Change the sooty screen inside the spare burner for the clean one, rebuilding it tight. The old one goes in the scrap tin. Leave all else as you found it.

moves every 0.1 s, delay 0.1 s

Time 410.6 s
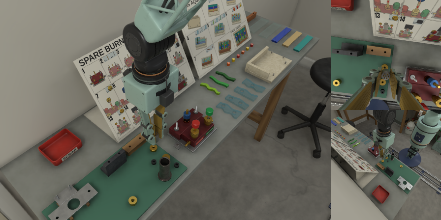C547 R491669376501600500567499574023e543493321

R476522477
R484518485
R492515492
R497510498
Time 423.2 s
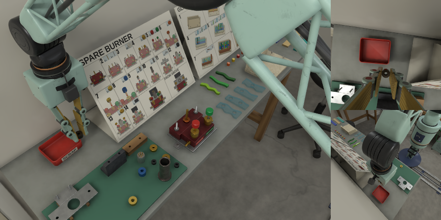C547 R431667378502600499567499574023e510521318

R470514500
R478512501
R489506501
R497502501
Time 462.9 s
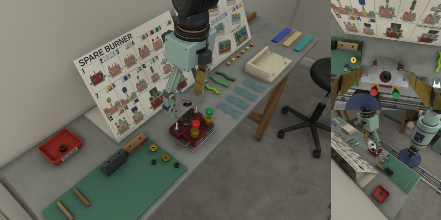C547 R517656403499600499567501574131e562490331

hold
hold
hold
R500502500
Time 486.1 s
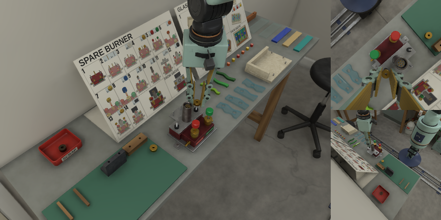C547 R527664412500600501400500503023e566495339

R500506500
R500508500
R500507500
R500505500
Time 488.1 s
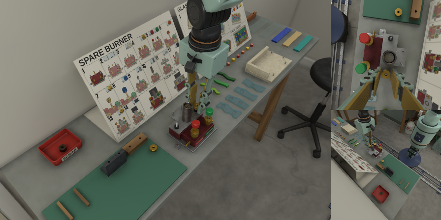C547 R527669411500600500426500567029e564497341

R514502512
R523501526
R513501521
R493500503
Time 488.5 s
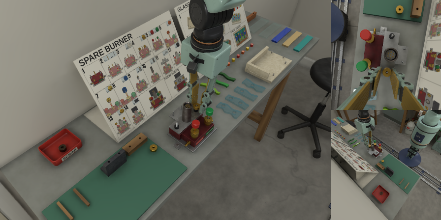C547 R530670414500600501425499567029e566498343

R476499482
R475499473
R488499480
R507499498
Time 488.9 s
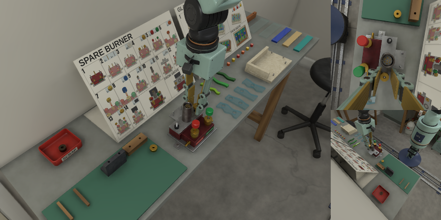C547 R524670409500600500426500567030e562498340

R524500519
R524500528
R512501521
R493500502
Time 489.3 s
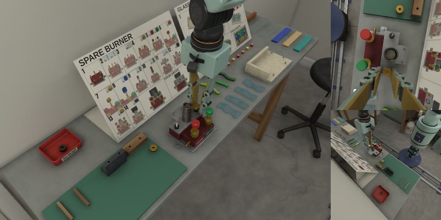C547 R530670414500600500426500567029e566498343

R477500481
R475499472
R487499480
R508499498
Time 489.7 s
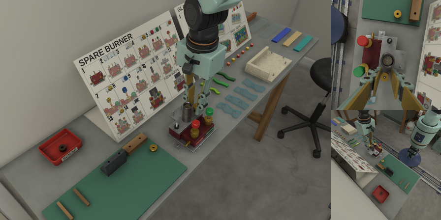C547 R524670409500600500426500567030e562498340

R524500519
R524501527
R512501520
R493500503
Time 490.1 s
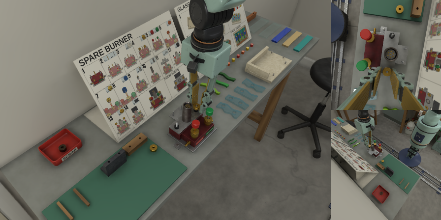C547 R530670414500600500425500567029e566498343

R477500482
R475499472
R487499479
R507499498
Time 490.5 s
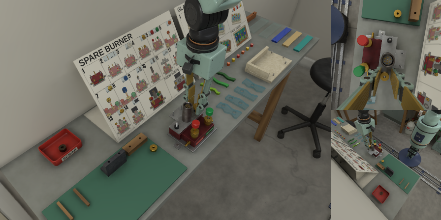C547 R524670409500600500426500567030e563498341

R524500519
R524501527
R512501520
R493501503
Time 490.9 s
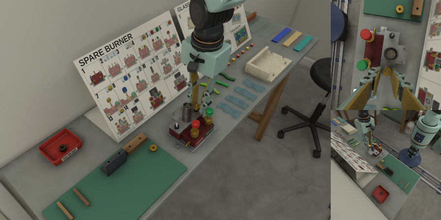C547 R530670414500600500425499567030e566498343

R476500482
R476499472
R488499480
R507500498
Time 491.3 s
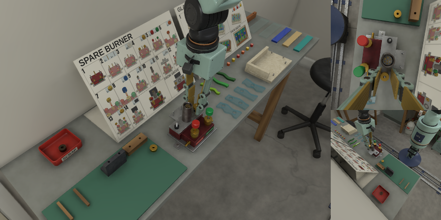C547 R524670409500600500426500567029e563498340

R523500519
R524500527
R513500521
R493501502
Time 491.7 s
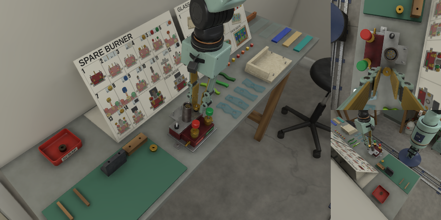C547 R530670414500600500425499567029e566498343

R476500481
R475500472
R488500480
R507500498
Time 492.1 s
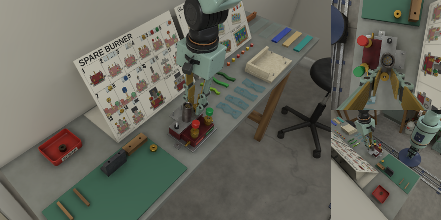C547 R524670409500600500426500567029e562498340

R523500519
R524500527
R513500520
R493500502
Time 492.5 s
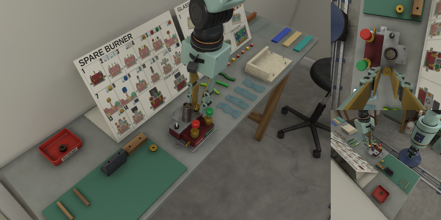C547 R530670414500600500426500567029e566498343

R476500482
R475500473
R487499480
R507499498
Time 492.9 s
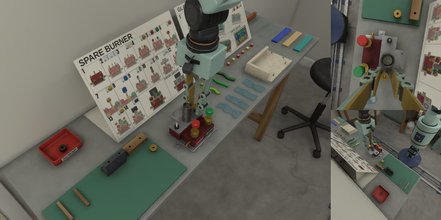C547 R524670409500600500426500567030e563498341

R523500518
R524501527
R512501520
R493500502
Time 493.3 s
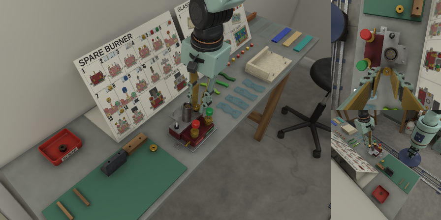C547 R530670414500600500426500567029e566498343

R476499481
R475500473
R487500480
R507500497
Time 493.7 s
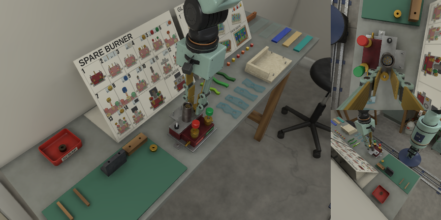C547 R524670409500600500426500567030e562498340

R523500518
R522499523
R507498509
R491498494500493498500
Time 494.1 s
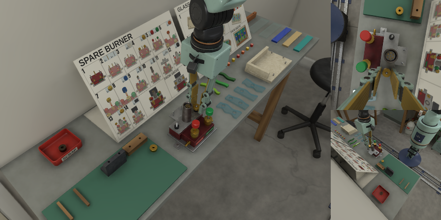C547 R530670414499600500425499566030e566498343

R491499493501477498500
R497500498501465499500
R500500500500460500500
R499500500500460500500
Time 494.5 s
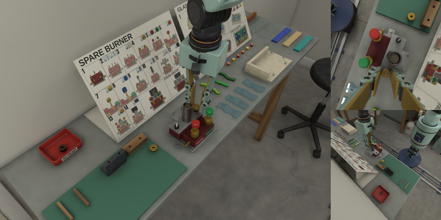C547 R527669412500600500409500541029e565498342

R500500500500470500500
R500500499500487500500
R500500500
R500500500500500500471
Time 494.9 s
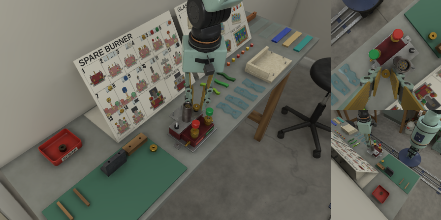C547 R527669412500600500400500500029e565498342

hold
hold
hold
hold
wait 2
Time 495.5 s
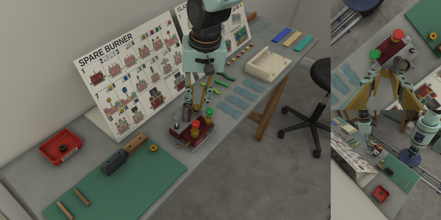C547 R527669412500600500400500500025e565498342

hold
hold
hold
R500500500500518500500
R500501500500535500500
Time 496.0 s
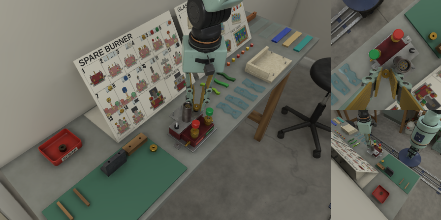C547 R527669412500600500400500500023e565498342

R500501500500542500500
R500501500500542500500
R500501500500541500500
R500501500500541500500
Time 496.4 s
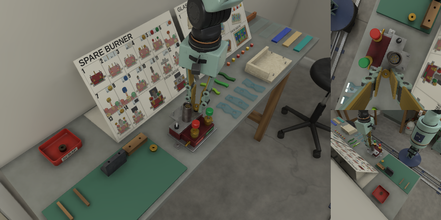C547 R527670412500600500416500554024e565498342

R500501500500542500500
R500502500500542500500
R500502500500541500500
R500501500500528500500
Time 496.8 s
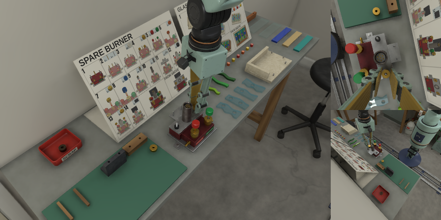C547 R527670412500600500462500593024e565498342

hold
R500501500
hold
R500501500500501500511
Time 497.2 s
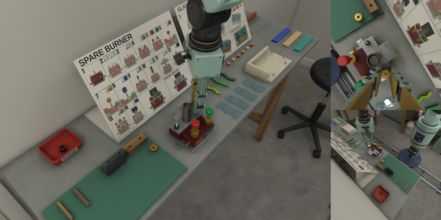C547 R527670412500600500485500599023e564498342

hold
hold
R500500500500501500500
R500499500
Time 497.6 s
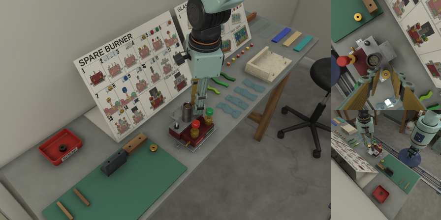C547 R527670412500600500486500599035e564498342

R500490500
R500477500
R499461499
R496453497
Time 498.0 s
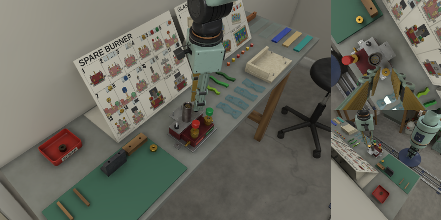C547 R527664412500600501486499599035e566495340

R486459487499494500500
R474474476499486499500
R466496469499482499500
R464513466499481499500
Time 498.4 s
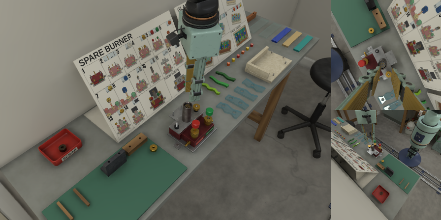C547 R520649405500600501473499596035e566486329

R465525467499481500500
R466530467499481500500
R468531469499482501500
R469533471499482501500
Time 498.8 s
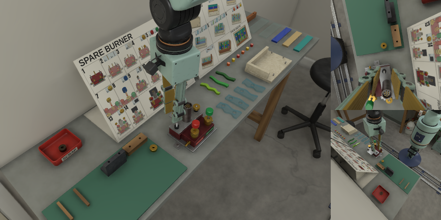C547 R505659390501600500447500585035e555489325

R473533474500482501500
R476529477500482502500
R482524482499488502500
R488518488
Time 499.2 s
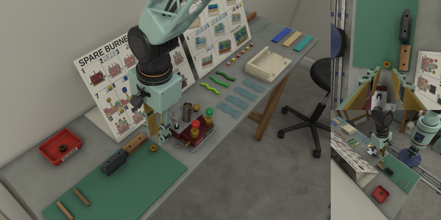C547 R493673379501600501427500568035e543495324

R494510494
R498503498500500501500
hold
R500500500
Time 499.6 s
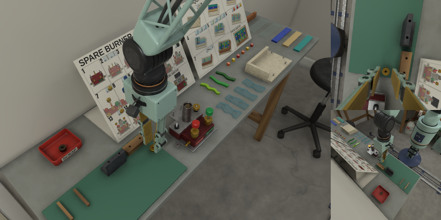C547 R491677377501600500426500567035e539498324

hold
R500507500
R500514500
R500515500
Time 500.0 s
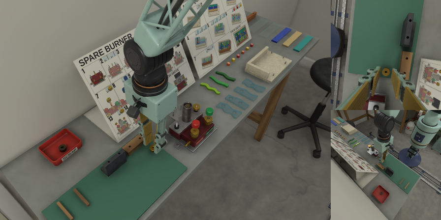C547 R491678377500600500426500567035e539499325

R500510500
R500504500
hold
hold
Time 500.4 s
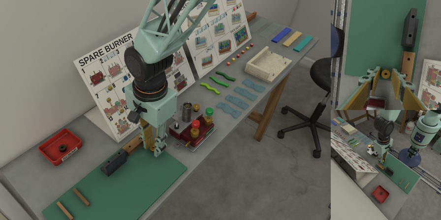C547 R491682377500600500426500567035e537502327

R500500500500500500466
hold
hold
hold
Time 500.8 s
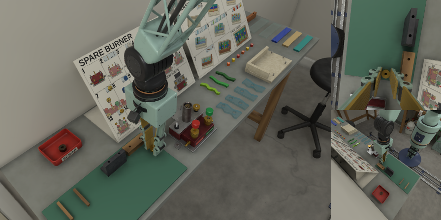C547 R491682377500600500426500567024e537502327

hold
hold
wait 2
R501490501500492500500
R503480503500484500500
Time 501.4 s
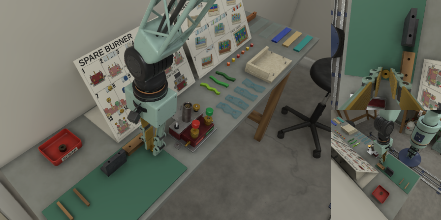C547 R491682377500600500425500566023e537502327

R509472506500482500500
R514471512500482500500
R520473516499482500500
R524478520499482500500
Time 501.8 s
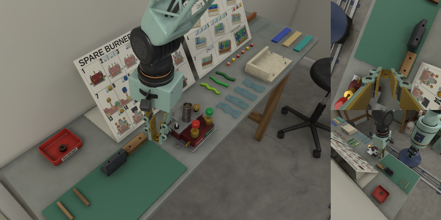C547 R496670381500600501410499543023e543495324

R527484522499482499500
R527489522500482499500
R523497518501482499500
R516502513501483499500
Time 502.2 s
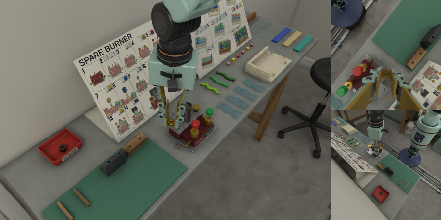C547 R507664390499600499401499516023e553491327

R508503507501490499500
hold
hold
hold
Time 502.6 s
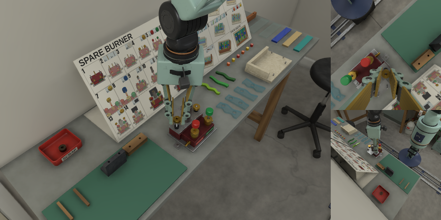C547 R510665393500600500400500504023e555492329

R500503500
R500505500
R500507500
R500507499
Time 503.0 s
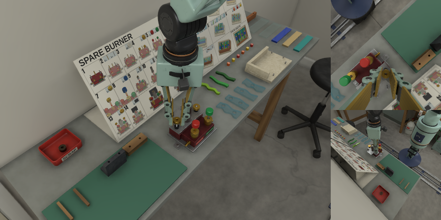C547 R510666393500600500400500504023e555492329

R500507500
R500505500
R500504500
R500503500
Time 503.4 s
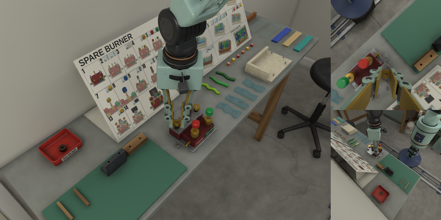C547 R510669393500600500400500504023e554494330

R500502500
hold
hold
R500502500500516500500
R500502500500533500500
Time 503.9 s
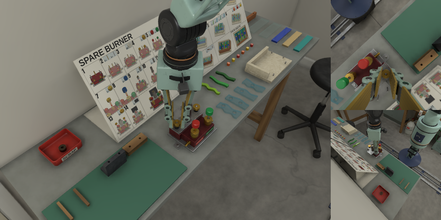C547 R510669393500600500400500507023e554494331

R500502500500540500500
R500502500500541500500
R500502500500533500510
R500502500500517500506
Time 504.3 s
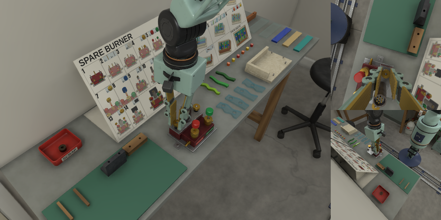C547 R510669393500600500420500560023e554494331

hold
hold
hold
hold
hold
